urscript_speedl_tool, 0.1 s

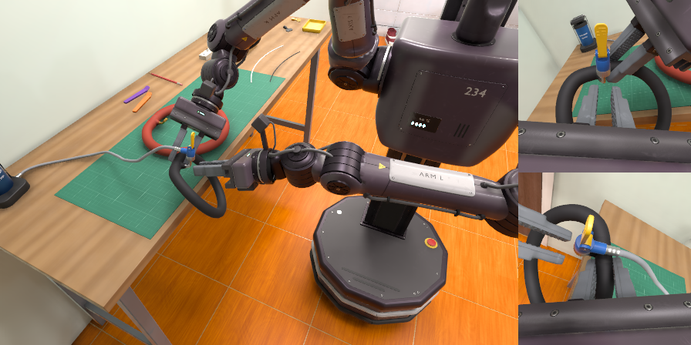R -184 451 493, -42 56 -71, -87 -48 13, 20. L -130 450 462, -95 24 22, 30 40 86, 16. Camera 564, -2 71 71, 100 3 0

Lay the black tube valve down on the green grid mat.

speedl(in_tool([0.018, 0.032, 0.005, -0.01, -0.10, 0.21]), a=5) # right
rq_move(255) # right
speedl(in_tool([0.002, -0.005, -0.163, 0.00, 0.00, 0.00]), a=5) # left
rq_move(219) # left
